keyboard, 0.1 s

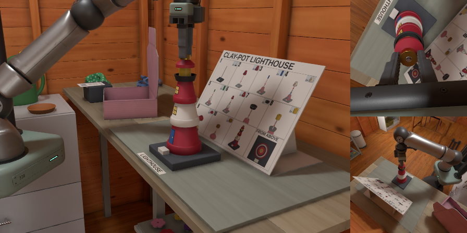R 27 94 879, 0 100 0, 36 0 93, 26. Base. Camera 392, 0 29 96, 100 -1 0

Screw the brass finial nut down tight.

> x26
